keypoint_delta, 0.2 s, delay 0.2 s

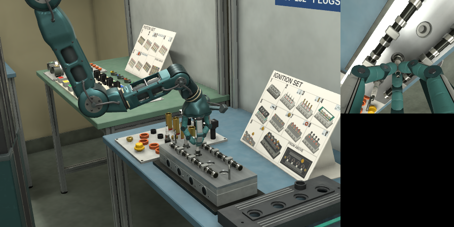R 55 601 1454, -1 100 0, -80 -1 -60, 6, tips 0 -10 150, 10 6 150, -10 6 151. Base. Camera 715, -2 33 95, 100 6 0

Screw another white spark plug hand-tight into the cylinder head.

R498499501497501509504501489t500499500i501500500m499500500 B500500500
